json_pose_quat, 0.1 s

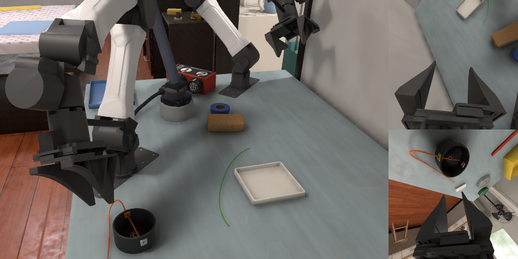R 187 -475 101, 44 -34 -83, 90 23 38, 37. L 256 183 201, 52 -55 -65, -81 -7 -59, 75. Camera 565 -780 489, -47 73 -49, 84 54 1
{"right": {"position": [0.187, -0.475, 0.101], "rotation": [0.290, 0.620, 0.730, 0.012], "gripper": 0.037}, "left": {"position": [0.256, 0.183, 0.201], "rotation": [0.014, -0.600, 0.683, -0.416], "gripper": 0.075}}

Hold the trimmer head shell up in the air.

{"right": {"position": [0.190, -0.474, 0.099], "rotation": [0.270, 0.569, 0.777, 0.005]}, "left": {"position": [0.254, 0.176, 0.204], "rotation": [0.031, -0.569, 0.714, -0.406]}}
